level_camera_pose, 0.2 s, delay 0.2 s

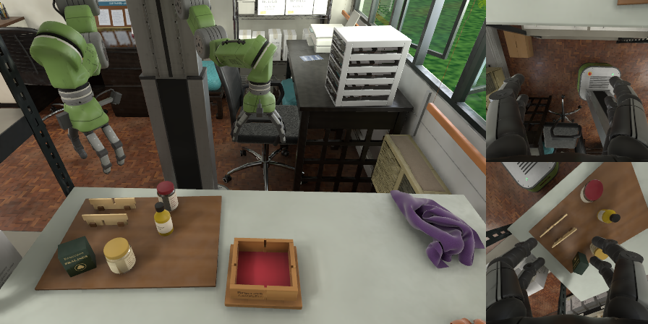R -345 424 577, 0 100 0, 80 1 -60, 84, tips 18 -53 147, 18 47 147, -18 47 147, -18 -47 147. L 38 517 802, 0 100 0, -100 0 6, 126, tips 18 74 147, 18 -74 147, -18 -74 147, -18 74 147. Base. Camera 645, -1 61 79, 100 2 0
R414606394500600500580501440084t500500500i500500500m500500500r500500500 L510629451500600500400500506126t500500500i500500500m500500500r500500500 B500500500

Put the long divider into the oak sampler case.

R410618397500600500558500419054t500515500i500482500m500482500r500518500
